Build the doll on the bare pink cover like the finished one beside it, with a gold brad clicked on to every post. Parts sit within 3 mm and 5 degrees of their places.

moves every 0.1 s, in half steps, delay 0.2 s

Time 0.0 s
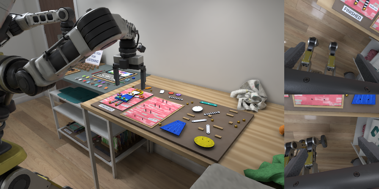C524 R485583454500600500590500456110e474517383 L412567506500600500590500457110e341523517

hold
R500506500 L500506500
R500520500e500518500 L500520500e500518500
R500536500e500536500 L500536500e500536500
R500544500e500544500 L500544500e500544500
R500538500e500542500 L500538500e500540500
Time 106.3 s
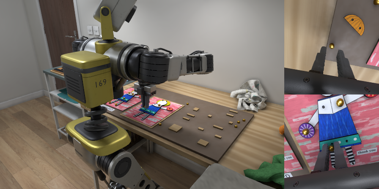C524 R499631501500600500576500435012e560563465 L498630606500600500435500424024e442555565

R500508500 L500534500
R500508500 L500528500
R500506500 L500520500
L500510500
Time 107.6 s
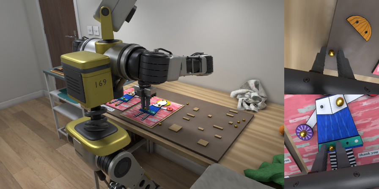C524 R500634501500600500575500434019e560565464 L498638606500600500435500424024e444560564

hold
R500498500
R500500500500500500484
hold
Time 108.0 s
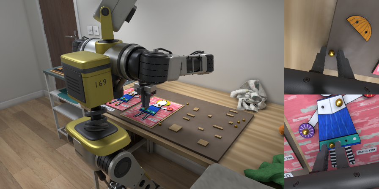C524 R500630501500600500575500434016e560563464 L498638606500600500435500424024e444560564

R500502500
R500510502
R500520500
R500522500
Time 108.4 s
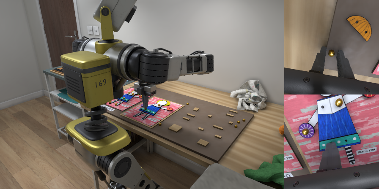C524 R500631501500600500575500434000e560563464 L498638606500600500435500424024e444560564

R500530500
hold
hold
R500518498
R500508498
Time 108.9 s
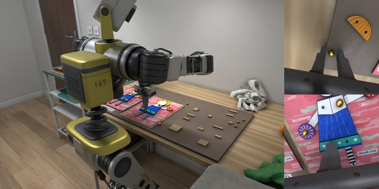C524 R500631501500600501575500434000e560564464 L498638606500600500435500424024e444560564

R500502500
R500496500498500500519
hold
hold
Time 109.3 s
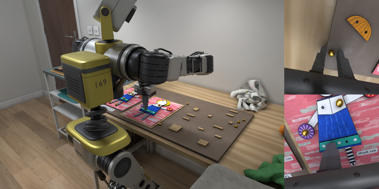C524 R500631501500600500575500434000e560564464 L498638606500600500435500424024e444560564

hold
hold
R500510500
R500520500
R500516500
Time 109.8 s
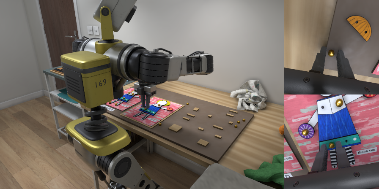C524 R500631501500600500575500434019e560563464 L498638606500600500435500424024e444560564

hold
R500502500
R500502500500500500481
hold
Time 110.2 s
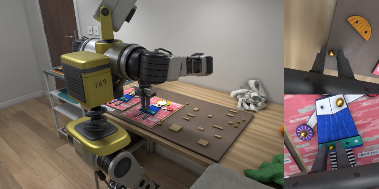C524 R500633501500600500575500434019e560565464 L498638606500600500435500424024e444560564

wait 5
R500498500
R500496500
hold
hold
